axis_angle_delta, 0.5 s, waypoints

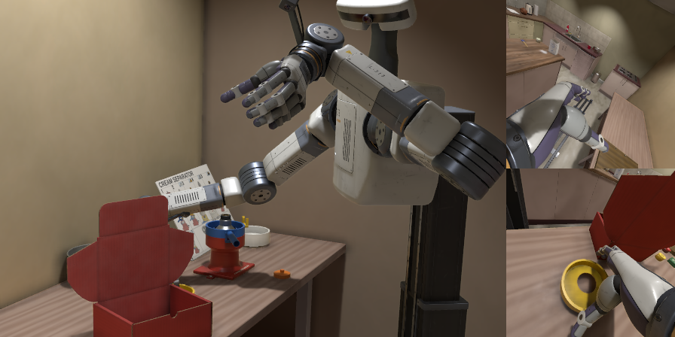R 510 -297 49, -23 3 -97, -8 100 5, 96, tips 15 -33 108, 21 127 109, 4 129 109, -13 128 106, -30 123 86. L 448 512 626, 87 16 -46, 19 -98 1, 96, tips 15 12 123, 21 -106 124, 4 -106 125, -13 -107 122, -28 -104 102. Base. Camera 596 1618 723, -15 -97 -18, -99 15 3

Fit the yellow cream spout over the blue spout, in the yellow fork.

right position: -0.7 0.9 -2.9; rotation: 0.39 -0.06 -0.92 0.2; thumb: 0.0 0.5 0.5; index: 0.0 -0.6 0.6; middle: 0.0 -0.6 0.6; ring: 0.0 -0.8 0.7; little: 0.2 -0.6 0.7
left position: 0.0 0.0 0.0
base: 0.0 0.0 0.0
